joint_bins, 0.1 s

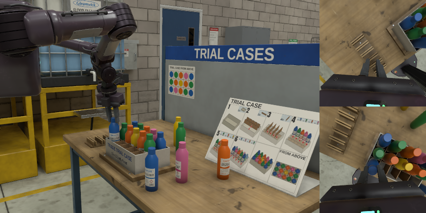R joints 100 -8 -112 87 -61 1 -32, 435 138 997, 17 12 -98, 61 -79 1, 25. L joints 111 71 -123 103 -64 4 -93, 487 357 1017, 17 -12 -98, -57 -82 0, 18. Torso joints 835. Base. Camera 73 -1027 1290, 44 88 -19, 89 -45 1

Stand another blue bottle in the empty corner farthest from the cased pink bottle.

125 127 126 127 130 126 127 47 128 128 128 128 128 128 128 42 128 128 128 128
